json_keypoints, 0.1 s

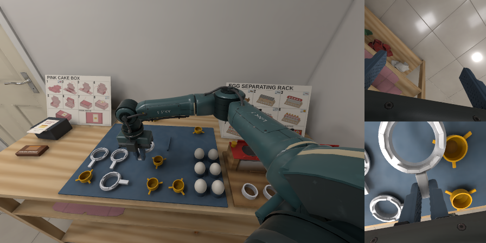R 489 -80 89, 0 0 -100, -57 -82 0, 13. L 314 475 207, 0 0 -100, 0 100 0, 110. Base. Head -31 35. Camera 105 -44 509, 70 -41 -58, -51 -86 0
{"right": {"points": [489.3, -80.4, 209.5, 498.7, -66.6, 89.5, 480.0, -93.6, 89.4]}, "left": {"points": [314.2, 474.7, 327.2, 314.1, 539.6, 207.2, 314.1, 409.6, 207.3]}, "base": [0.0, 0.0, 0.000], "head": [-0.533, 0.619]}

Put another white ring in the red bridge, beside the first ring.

{"right": {"points": [464.8, -129.2, 237.5, 469.7, -120.8, 117.4, 458.3, -137.2, 117.5]}, "left": {"points": [314.1, 474.3, 327.5, 314.0, 539.4, 207.5, 314.0, 409.4, 207.5]}, "base": [0.0, 0.1, 0.000]}
